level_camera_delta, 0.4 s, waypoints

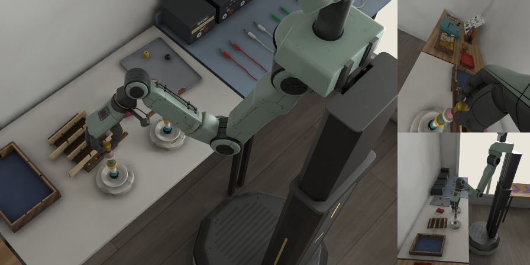R -253 1473 848, 1 100 0, -93 0 -37, 16, tips 20 38 148, 31 75 150, 8 73 150, -13 49 71. Base. Camera 1726, 2 85 52, 100 -2 0

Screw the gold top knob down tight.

R500504500500501500485t502519494i499490497m499489496r500502497 B500500500
